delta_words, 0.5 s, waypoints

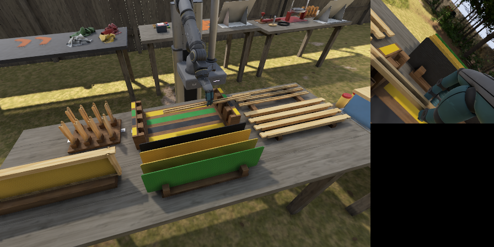R 96 490 667, 4 99 -13, 24 -14 -96, 15, tips 12 29 106, 19 56 107, 3 57 108. Base. Camera 613, -2 69 72, 100 3 0

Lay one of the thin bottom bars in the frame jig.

R left 150 down 2 away 90 tipaway 0 close 14t500508498i500497499m500496499 B500500500
